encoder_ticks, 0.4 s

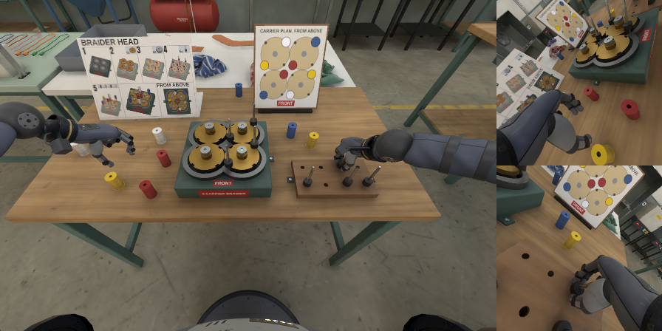R joints 93 64 -117 109 46 -44 65, 547 -306 44, 0 0 -100, 100 4 0, 21, tips 15 27 125, 24 62 127, 7 64 126, -10 40 66, -22 39 60. L joints 55 77 -59 98 96 -53 -24, 524 382 107, 0 0 -100, -79 62 0, 47, tips 15 -16 125, 24 -78 125, 7 -78 125, -10 -40 66, -21 -39 59. Torso joints 683. Base. Head 0 52. Camera 126 0 568, 62 0 -78, 0 -100 0
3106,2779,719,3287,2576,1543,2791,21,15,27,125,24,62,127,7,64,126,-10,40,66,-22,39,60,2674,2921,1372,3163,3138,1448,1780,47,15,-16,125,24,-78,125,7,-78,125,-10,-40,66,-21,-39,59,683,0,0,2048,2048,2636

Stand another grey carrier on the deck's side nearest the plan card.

3106,2779,719,3287,2576,1543,2790,3,17,49,117,22,49,122,6,54,121,-10,40,63,-21,39,57,2674,2921,1372,3164,3139,1448,1780,47,16,-15,125,24,-78,125,7,-78,125,-10,-40,66,-21,-39,59,683,0,0,2048,2048,2636
